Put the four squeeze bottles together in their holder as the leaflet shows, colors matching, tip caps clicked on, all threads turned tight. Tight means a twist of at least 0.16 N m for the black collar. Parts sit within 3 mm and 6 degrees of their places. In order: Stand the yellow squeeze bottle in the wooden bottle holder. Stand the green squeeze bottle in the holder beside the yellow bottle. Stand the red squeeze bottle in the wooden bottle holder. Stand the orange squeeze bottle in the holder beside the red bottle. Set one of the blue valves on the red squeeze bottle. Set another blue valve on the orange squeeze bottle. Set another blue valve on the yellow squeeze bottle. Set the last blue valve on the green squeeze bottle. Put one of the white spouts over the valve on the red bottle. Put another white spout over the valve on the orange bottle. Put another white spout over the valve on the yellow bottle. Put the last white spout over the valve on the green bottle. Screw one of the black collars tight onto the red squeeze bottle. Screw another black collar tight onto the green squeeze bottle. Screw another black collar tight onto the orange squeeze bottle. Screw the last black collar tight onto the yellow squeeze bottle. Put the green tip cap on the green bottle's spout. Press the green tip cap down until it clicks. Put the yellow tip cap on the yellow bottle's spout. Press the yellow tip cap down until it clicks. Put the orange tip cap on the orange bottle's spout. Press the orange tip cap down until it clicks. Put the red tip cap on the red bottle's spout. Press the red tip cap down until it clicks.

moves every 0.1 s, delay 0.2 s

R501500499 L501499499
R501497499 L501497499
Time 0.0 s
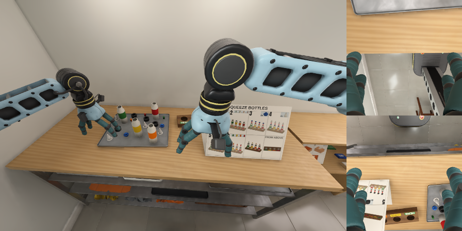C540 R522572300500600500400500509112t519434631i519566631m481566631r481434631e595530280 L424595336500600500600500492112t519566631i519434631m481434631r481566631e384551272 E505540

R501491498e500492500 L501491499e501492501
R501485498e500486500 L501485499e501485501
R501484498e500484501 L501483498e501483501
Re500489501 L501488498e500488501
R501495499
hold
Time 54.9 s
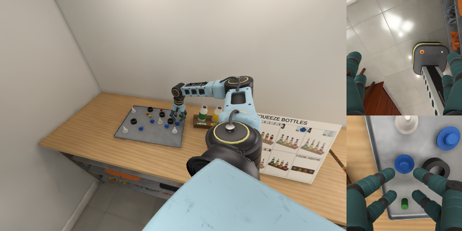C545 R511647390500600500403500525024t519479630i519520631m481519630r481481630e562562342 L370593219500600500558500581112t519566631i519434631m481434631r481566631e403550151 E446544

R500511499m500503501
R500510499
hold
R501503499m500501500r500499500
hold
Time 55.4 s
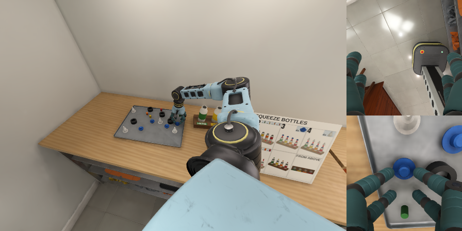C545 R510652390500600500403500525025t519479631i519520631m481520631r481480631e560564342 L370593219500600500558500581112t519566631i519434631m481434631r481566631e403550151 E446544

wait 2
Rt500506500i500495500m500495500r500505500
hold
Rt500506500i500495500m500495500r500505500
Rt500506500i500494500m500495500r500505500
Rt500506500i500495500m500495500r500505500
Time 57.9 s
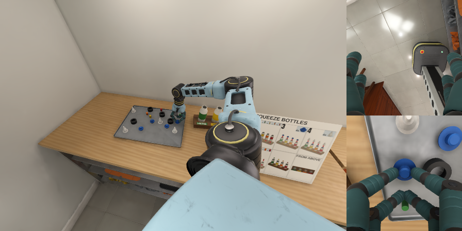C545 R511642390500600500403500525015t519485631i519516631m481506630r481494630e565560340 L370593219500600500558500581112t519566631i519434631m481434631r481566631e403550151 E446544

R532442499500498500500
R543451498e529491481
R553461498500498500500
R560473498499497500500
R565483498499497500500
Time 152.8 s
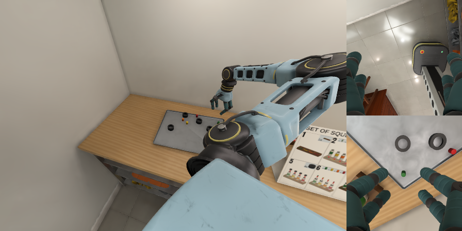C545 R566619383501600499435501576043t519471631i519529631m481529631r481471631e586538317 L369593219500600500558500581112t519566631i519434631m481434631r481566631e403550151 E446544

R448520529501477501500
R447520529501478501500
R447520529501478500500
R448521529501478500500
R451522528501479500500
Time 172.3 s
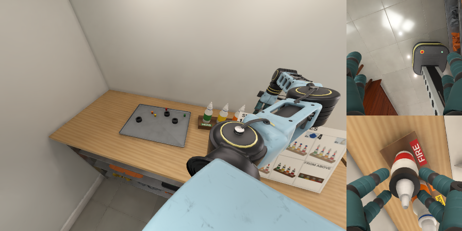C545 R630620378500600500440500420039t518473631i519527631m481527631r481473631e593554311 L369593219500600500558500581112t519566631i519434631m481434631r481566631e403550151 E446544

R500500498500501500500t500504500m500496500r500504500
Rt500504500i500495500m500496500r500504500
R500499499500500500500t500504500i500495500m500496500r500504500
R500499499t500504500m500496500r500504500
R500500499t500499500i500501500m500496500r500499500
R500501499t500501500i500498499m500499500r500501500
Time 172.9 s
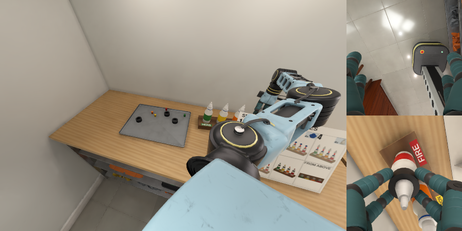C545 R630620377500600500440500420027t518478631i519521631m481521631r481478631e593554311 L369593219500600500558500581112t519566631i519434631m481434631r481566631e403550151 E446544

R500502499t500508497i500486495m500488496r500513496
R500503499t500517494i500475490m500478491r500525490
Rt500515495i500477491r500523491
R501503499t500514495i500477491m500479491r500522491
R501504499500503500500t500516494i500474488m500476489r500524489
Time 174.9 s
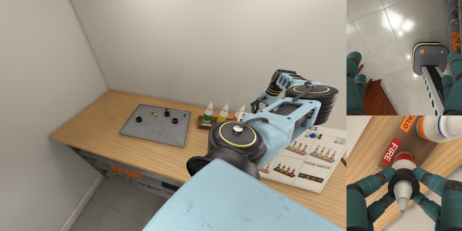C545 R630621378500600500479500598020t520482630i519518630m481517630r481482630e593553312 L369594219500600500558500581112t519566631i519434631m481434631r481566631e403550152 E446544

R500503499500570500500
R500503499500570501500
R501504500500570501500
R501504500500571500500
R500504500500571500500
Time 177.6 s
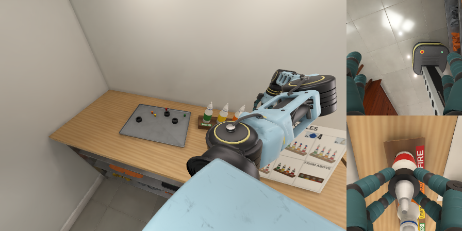C545 R630621377500600500474500403025t519479630i519521630m481520630r481480630e591548314 L369593219500600500558500581112t519566631i519434631m481434631r481566631e403550151 E446544

R500499499500462500500t500499500i500502500
R500499499500447500500i500502500m500502500r500499500
R500499499500437500500
R500500499500432500500t500499500i500502500m500503500r500498500
R500500499500431500500t499498501i500502501m500503501
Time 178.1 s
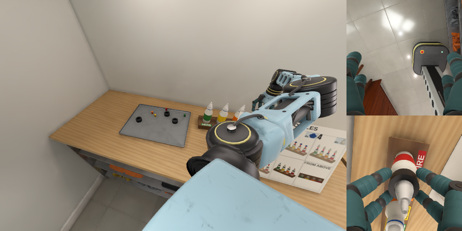C545 R630621377500600500520500402032t519476630i519524630m481523630r481476630e592549313 L369593219500600500558500581112t519566631i519434631m481434631r481566631e403550151 E446544

R500500499500431500500t499497501r500497501
R500499499500430500500i500502501m500502501
R500499499500430500500i500501500
R500499498500430500500
R500500498500430500500
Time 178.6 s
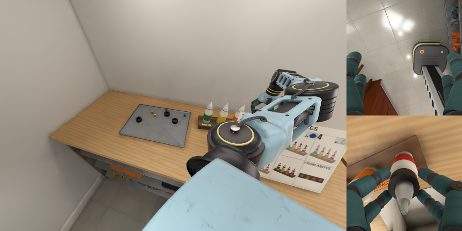C545 R630621377500600500594500465037t518474631i519526631m481526631r481473631e592552312 L369593219500600500558500581112t519566631i519434631m481434631r481566631e403550151 E446544

R500499498500430500500
R500499499500430500500e500501500
R500499499500431500500
R500500499500431500500
R500499499500430500500
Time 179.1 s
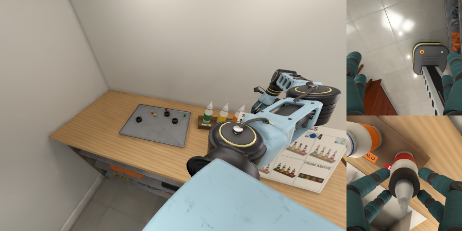C545 R630621377500600500578500562037t518473631i519527631m481527631r481473631e593553311 L369593219500600500558500581112t519566631i519434631m481434631r481566631e403550151 E446544

R500499499500430500500
R501499499500437500500
R500500499500450500500
R500500499500467500500
R500499499500483500500
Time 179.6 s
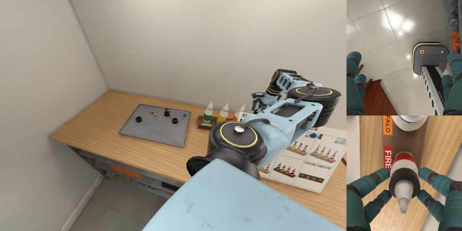C545 R630620377500600500492500600037t518473631i519527631m481527631r481473631e593555311 L369593219500600500558500581112t519566631i519434631m481434631r481566631e403550152 E446544

hold
hold
hold
Rt500504500i500495500m500495500r500505500
hold
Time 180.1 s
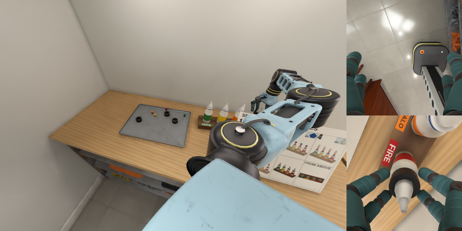C545 R630620377500600500471500596037t518473631i519527631m481527631r481473631e593555311 L369593219500600500558500581112t519566631i519434631m481434631r481566631e403550151 E446544

Rt500504500m500495500r500505500
Rt500504500i500495500m500495500r500505500
Rt500504500i500495500m500495500r500505500
R500501498t500504500m500495500r500505500
R500504498t500505498i500492497m500492497r500509497
R500507499t500517493i500473487m500473487r500527487
R500508499t500528485i500458473m500459473r500541473
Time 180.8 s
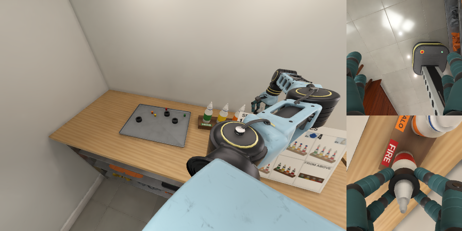C545 R630621377500600500471500596025t518480631i519521631m481520631r481480632e593555311 L369593219500600500558500581112t519566631i519434631m481434631r481566631e403550152 E446544

R500508499t500530483i500456468m500456468r500544468
Ri500457469m500457469r500543469
R501508500t499528485i500457470r500542470
R501509500499502500500m500458470
R501509500499514501500
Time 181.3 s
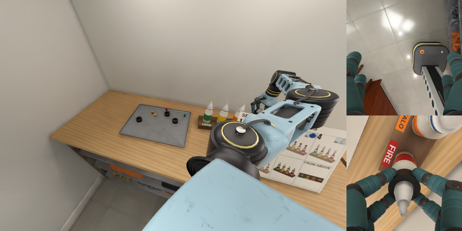C545 R630621378500600501471499596018t519483629i519518629m481517629r481484630e594556312 L369594219500600500558500581112t519566631i519434631m481434631r481566631e403550152 E446544

R501509500499528501500
R502509501499546501500
R502509501499559500500
R501509501499567500500
R501509500500570500500
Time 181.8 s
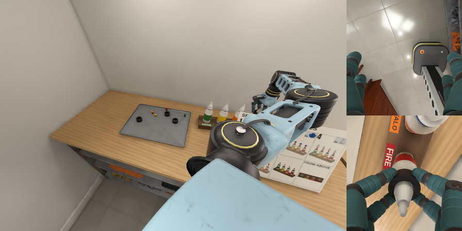C545 R630622378500600501505499600018t519483629i519518629m481517629r481484630e593555313 L369594220500600500558500581112t519566631i519434631m481434631r481566631e403550152 E446544

R501509500500570501500
R502510500500570501500
R502510501500571501500
R502509501499571501500
R502509501499571501500
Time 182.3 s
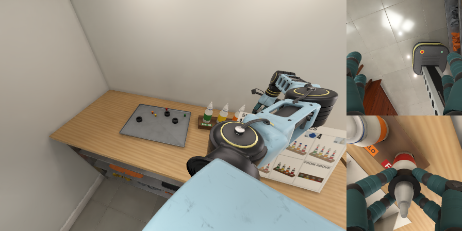C545 R630622378500600501587499549018t519483629i519518629m481517629r481484630e594555313 L370594220500600500558500581112t519566631i519434631m481434631r481566631e404550153 E446544

R502510501499570500500
R501510501500570500500
R501510501500571500500
R501510501500571500500
R501510502500570501500
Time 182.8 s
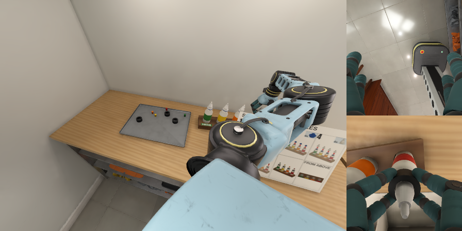C545 R630622378501600500587500451018t519483629i519518629m481517629r481484630e593554313 L370594220500600500558500581112t519566631i519434631m481434631r481566631e404550153 E446544

R501510501500563501500
R502510501500553501500
R502510501499538501500
R502510501499526501500
hold
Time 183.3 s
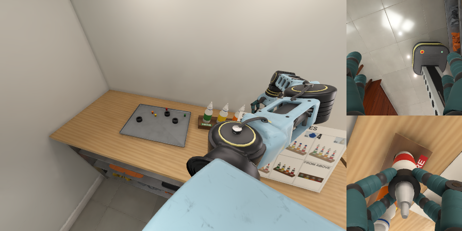C545 R630622378500600501516501401018t519483629i519517629m481517629r481484630e593553314 L370594220500600500558500581112t519566631i519434631m481434631r481566631e404550153 E446544

R502510501500507500500
hold
hold
hold
R502500502t499522490i500466480m500466480r500534480
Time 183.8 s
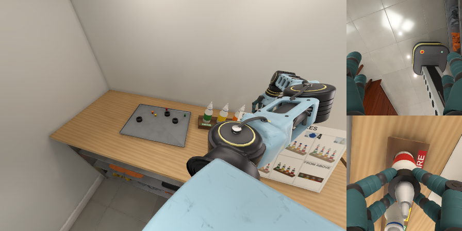C545 R630622378500600501501501400018t519483629i519517629m481517629r481484630e593553314 L370594220500600500558500581112t519566631i519434631m481434631r481566631e404550153 E446544

R502498501t500508497i500487495m500487495r500513495
Rt500499500i500501500m500501500r500499500
Rt500497500i500503500m500503500r500497500
Rt500495500i500504500m500504500r500496500
R499498499t499491501i500508500m500509500r500491500
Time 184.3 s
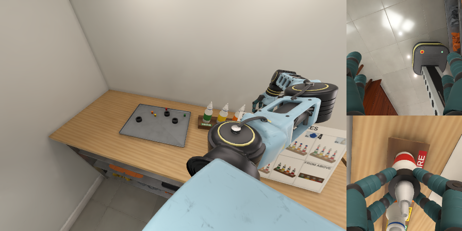C545 R630621377500600500500500400022t520481629i519520630m481519630r481481630e592552312 L369593219500600500558500581112t519566631i519434631m481434631r481566631e403550151 E446544

R500490499t499489502i500509501m500511501r500489501
R500479499t499493502i500507501m500508501
R498462499500499500500t500498501i500503501m500504501r500496501
R494450500500496500500
R486449502500489500500
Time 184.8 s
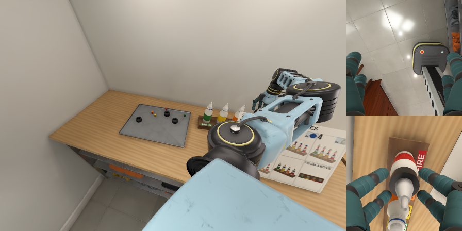C545 R630617377500600500500500400043t519470631i519529631m481529631r481471631e592549311 L369593219500600500558500581112t519566631i519434631m481434631r481566631e403550151 E446544

R477457505500483500500
R471472506500478501500
R469484507500476501500
R469494507500476501500
R469498507500476500500
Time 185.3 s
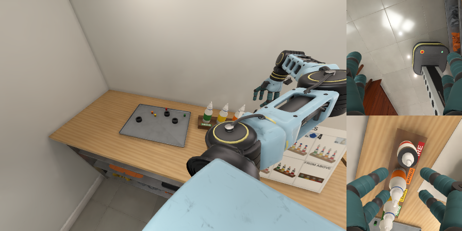C545 R622600379501600500520500402042t519471631i519529631m481530631r481471631e592542309 L369593219500600500558500581112t519566631i519434631m481434631r481566631e403550152 E446544

R468499507500476500500
R469499507500476501500
R469499507500476501500
R469500507500476501500
R469500507500476500500
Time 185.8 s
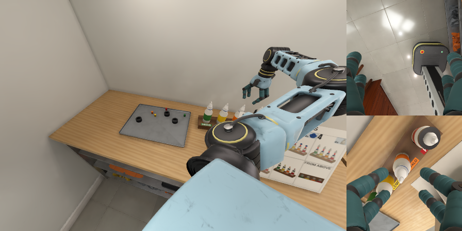C545 R609599383501600500553500415042t519471631i519529631m481530631r481471631e592540309 L369593219500600500558500581112t519566631i519434631m481434631r481566631e403550152 E446544

R469500507500476500500
R469500506500476501500
R469499506500476501500
R469499506500476501500
R469499507500476500500
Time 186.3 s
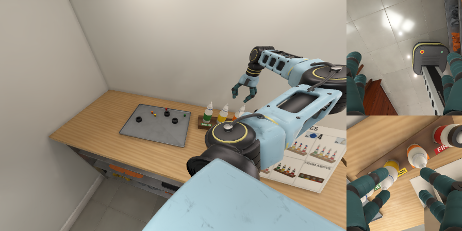C545 R595599386501600500579499439042t519471631i519529631m481530631r481471631e591541310 L369593219500600500558500581112t519566631i519434631m481434631r481566631e403550151 E446544

R469500507500476500500
R469500507500476500500
R469500507500476501500
R469499506500476501500
R469499506500476501500
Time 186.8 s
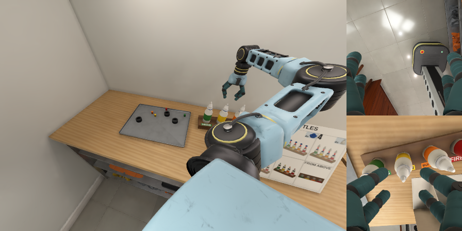C545 R582599390501600500595499470042t519471631i519529631m481530631r481471631e589542314 L369593219500600500558500581112t519566631i519434631m481434631r481566631e403550151 E446544

R469499506500476501500
R469500507501476500500
R469500507501476500500
R469499507500476500500
R469499507500476501500
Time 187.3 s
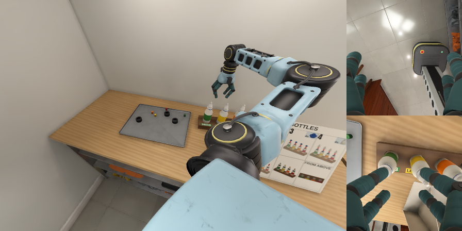C545 R569599393501600500600499506042t519471631i519529631m481530631r481471631e586543320 L369593219500600500558500581112t519566631i519434631m481434631r481566631e403550151 E446544

R469499507500476501500
R469500507500476501500
R469500506500476500500
R470502505500476500500
R469504504500476500500
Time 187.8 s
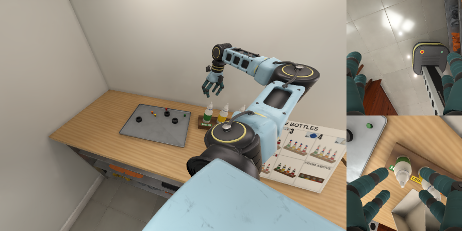C545 R555599397500600500591500540042t519471631i519529631m481530631r481471631e582546326 L369593219500600500558500581112t519566631i519434631m481434631r481566631e403550151 E446544

R469506503501476501500
R469509502501476501500
R469512501500476501500
R470516499500476500500
R470518498500476500500
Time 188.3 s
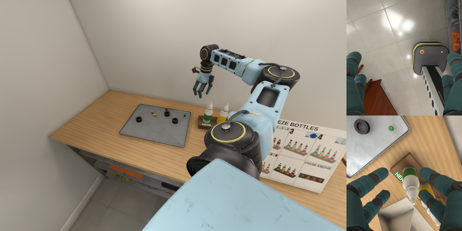C545 R542602399500600500572500570042t519471631i519529631m481530631r481471631e577550332 L370593219500600500558500581112t519566631i519434631m481434631r481566631e403550151 E446544

R469522496500476500500
R469524495500476500500
R469528493500476500500
R470530492500476501500
R469532491500476501500
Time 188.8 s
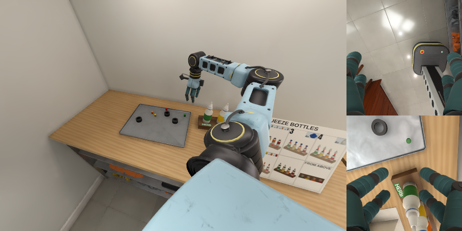C545 R529611398501600500543500590042t519471631i519529631m481530631r481471631e572553336 L370593219500600500558500581112t519566631i519434631m481434631r481566631e403550151 E446544

R469533491501476501500
R469533490501476500500
R469534490500476500500
R470535490500477500500
R473535492500479501500
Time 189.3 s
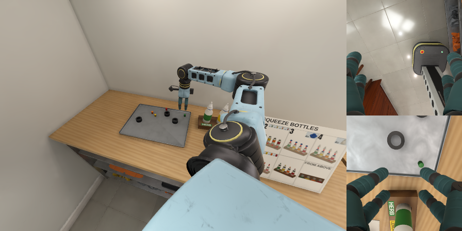C545 R515625395501600500508500600042t519471631i519529631m481530631r481471631e566559340 L370593219500600500558500581112t519566631i519434631m481434631r481566631e403550151 E446544

R481533494500485501500
R490528496500491501500
R496517497
hold
hold
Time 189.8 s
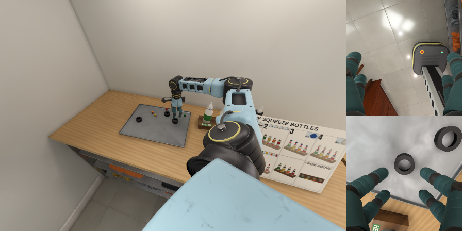C545 R507639393500600499484501599042t519471631i519529631m481530631r481471631e561564342 L370593219500600500558500581112t519566631i519434631m481434631r481566631e404550151 E446544

R500500499
hold
hold
R499506499
R498514499
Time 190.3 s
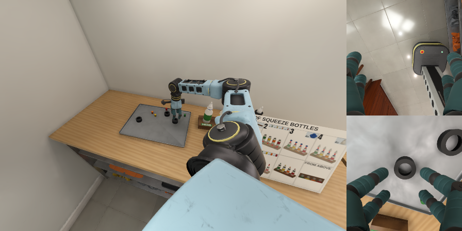C545 R506640393500600500484500599042t519471631i519529631m481530631r481471631e560564342 L370593219500600500558500581112t519566631i519434631m481434631r481566631e403550151 E446544

R498525499
R499532500
R500531500
R500525500501500500500
R500515499
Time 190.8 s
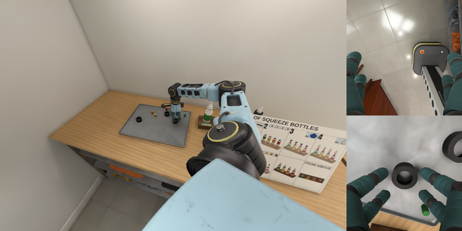C545 R505650393500600499484501599042t519471631i519529631m481530631r481471631e557568343 L370593219500600500558500581112t519566631i519434631m481434631r481566631e403550151 E446544

hold
hold
hold
Rt500505500i500495500m500495500r500505500
hold
Rt500505500i500495500r500505500
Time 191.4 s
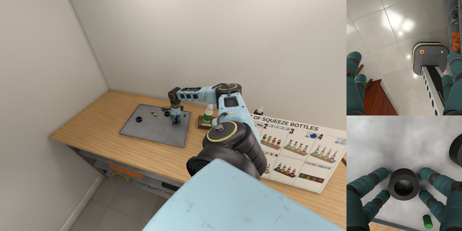C545 R505654393500600500484500599042t519471631i519529631m481530631r481471631e556570343 L370593219500600500558500581112t519566631i519434631m481434631r481566631e403550151 E446544

Rt500505500i500495500m500495500r500505500
Rt500505500i500495500m500495500r500505500
Rt500505500i500495500m500495500r500505500
Rt500505500i500495500m500495500r500505500
Rt499500500i500501500m500495500r500501500
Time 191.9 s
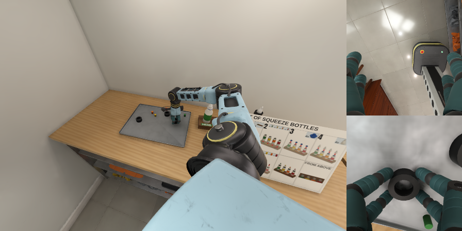C545 R505654393500600500484500599026t519479631i519522631m481522631r481478631e556570343 L370593219500600500558500581112t519566631i519434631m481434631r481566631e403550151 E446544

Rt500507497i500489496m500489496r500512496
R501498499t500515494i500477490m500478491r500523490
R501490498t500516494i500476490m500477490r500524490
R503480498500498500500t500514495i500479491m500479491r500521491
R510469495500492500500
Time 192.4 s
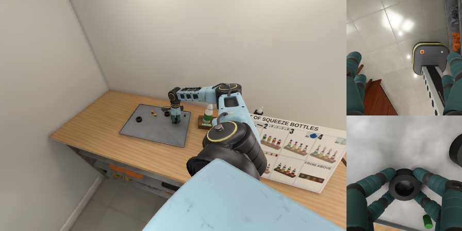C545 R505654393500600500484500599020t519483630i519519630m481519631r481481631e557569343 L370593219500600500558500581112t519566631i519434631m481434631r481566631e403550151 E446544

R519462492500485500500
R526459489500480500500i500478491m500478491r500522491
R529460487500477500500t499516494i500475489m500475489r500525489
R530461487499476500500t499518492i500472486m500472486r500528486
R531462487499476500500i500471485m500471485r500529485
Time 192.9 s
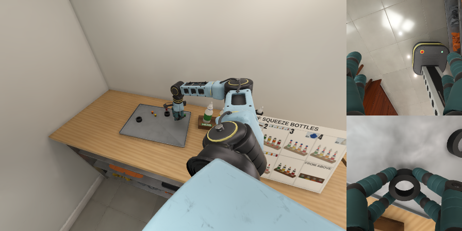C545 R511640390500600501467499594019t519483630i519518630m481519630r481482630e566560340 L370593219500600500558500581112t519566631i519434631m481434631r481566631e403550151 E446544

R531462487499476500500e526477481
R531462487500475500500e525479479
R531462487500475500500e524480477
R532463487499475500500
R531463488499476500500
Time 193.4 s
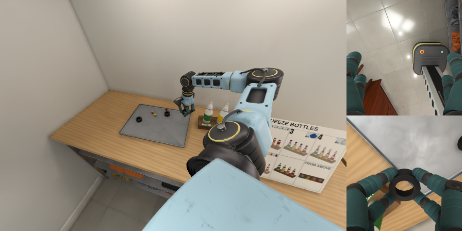C545 R524625385500600501436499577018t519484630i519518630m481518630r481482630e578549331 L370593219500600500558500581112t519566631i519434631m481434631r481566631e403550151 E446544

R531464489499476499500
R530466490500476499500
R530468492500475500500
R530471495499475500500
R530475498499476500500
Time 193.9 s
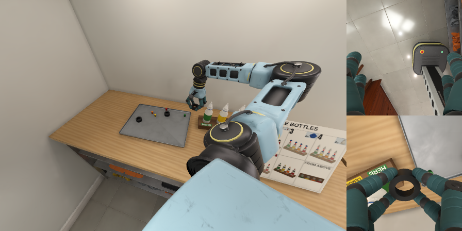C545 R537610381500600501413500550018t519484630i519518630m481518630r481482630e585542321 L370593219500600500558500581112t519566631i519434631m481434631r481566631e403550151 E446544

R529480502499476499500
R528484506500476499500
R527490510500476500500
R527494514500476500500
R526500516500477500500
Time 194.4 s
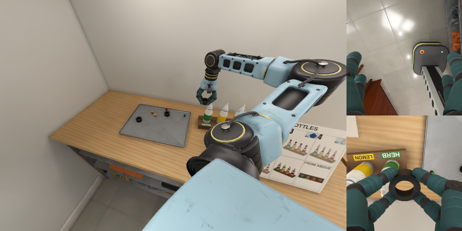C545 R549600381500600500401500516018t519484630i519518630m481518630r481482630e588540316 L369593219500600500558500581112t519566631i519434631m481434631r481566631e403550151 E446544

R523504516500479499500
R517511512501484499500
R510515507501490499500
R505513502
hold
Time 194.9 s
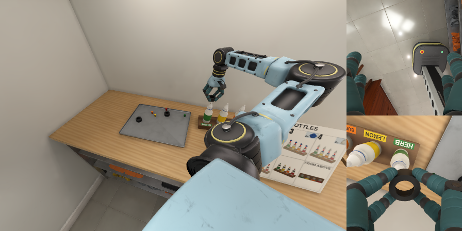C545 R558602388500600500401500486018t519484630i519518630m481518630r481482630e588542317 L369593219500600500558500581112t519566631i519434631m481434631r481566631e403550151 E446544

hold
hold
R502504499
R504511500
R504519500
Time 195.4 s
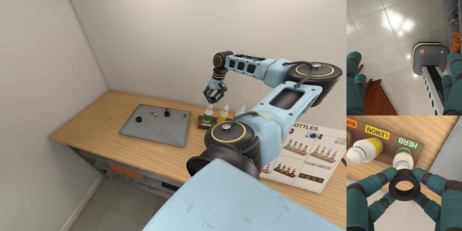C545 R559605388500600500401500484018t519484630i519518630m481518630r481482630e588542317 L369593219500600500558500581112t519566631i519434631m481434631r481566631e403550151 E446544

R503525499
R501524499
R500519498
R500511498
hold
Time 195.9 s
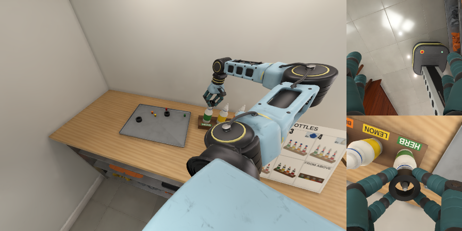C545 R560613388500600500401500484018t519484630i519518630m481518630r481482630e587543318 L369593219500600500558500581112t519566631i519434631m481434631r481566631e403550151 E446544

hold
hold
R500501500
R500503500
R500505500
R500505499
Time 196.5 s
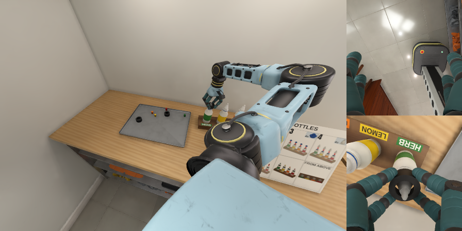C545 R560616388500600500401500484018t519484630i519518630m481518630r481482630e587543319 L369593219500600500558500581112t519566631i519434631m481434631r481566631e403550151 E446544

R500504499
R501504498
R501506498
R501508499
R500506499
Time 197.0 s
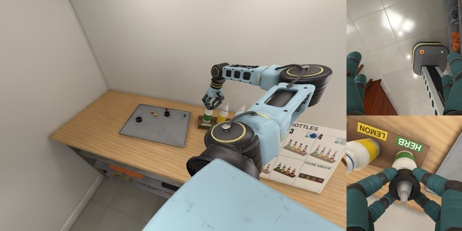C545 R560618389500600500401500484018t519484630i519518630m481518630r481482630e587544319 L369593219500600500558500581112t519566631i519434631m481434631r481566631e403550151 E446544

hold
hold
hold
R501501499500502500500
R501501499500514500500
